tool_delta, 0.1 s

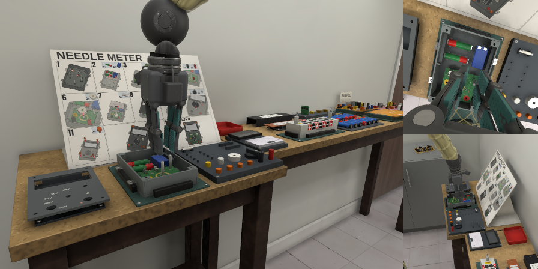R -78 156 518, -4 100 7, 85 0 52, 20. Camera 219, 0 26 97, 100 -2 0

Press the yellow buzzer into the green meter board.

R491549500500505505500
